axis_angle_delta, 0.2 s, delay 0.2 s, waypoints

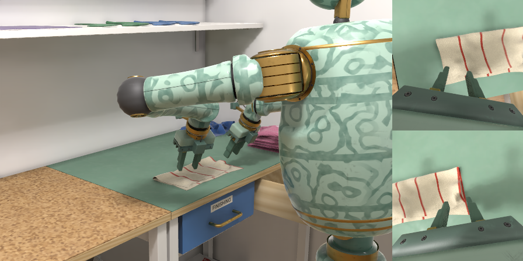R 507 -71 858, 49 7 -87, 15 -99 1, 40. L 483 142 862, 39 -5 -92, -23 -97 -4, 40. Base. Camera -570 1012 1312, 74 -63 -24, -65 -76 0

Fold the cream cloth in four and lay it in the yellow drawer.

right position: -0.6 0.2 0.4; rotation: 0.13 0.99 0.00 0.7
left position: 1.3 0.2 0.8; rotation: 0.12 0.16 -0.98 17.7
base: 0.0 0.0 0.0
